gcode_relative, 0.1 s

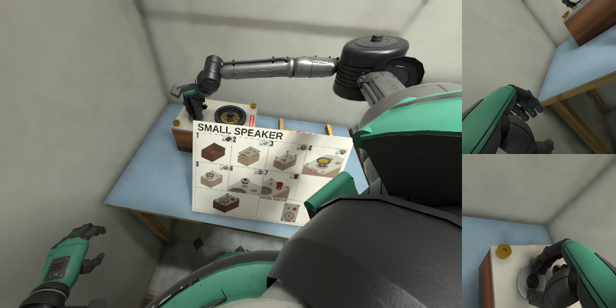R 583 -251 158, 1 0 -100, 100 8 1, 30, tips 14 24 124, 23 68 125, 6 69 125, -10 40 66, -21 39 60. L 369 168 40, 39 -15 -91, -84 35 -41, 46, tips 15 -17 124, 21 -77 125, 4 -77 125, -13 -77 121, -27 -79 109. Base. Head -35 48. Camera 93 -55 572, 49 -38 -78, -57 -82 3

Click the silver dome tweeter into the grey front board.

T1 G91 G1 X0.0 Y-0.6 Z-1.0 A0.0 B0.0 C0.0 S30.1
T1 M100 (thumb) 1.2 0.1 0.4
T2 G91 G1 X0.0 Y0.0 Z0.0 A0.0 B0.0 C0.0 S45.8
